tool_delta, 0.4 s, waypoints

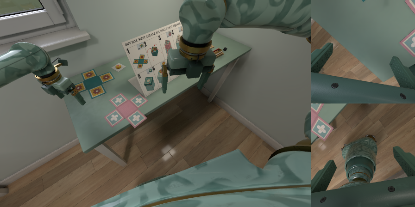R 88 279 266, -1 100 0, 99 1 15, 110. L -382 419 326, 0 100 -1, 95 0 -32, 110. Base. Head -18 54. Camera 1339, 0 81 58, 100 0 0

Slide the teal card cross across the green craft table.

R501500500500500500500 L500500500 B515617407
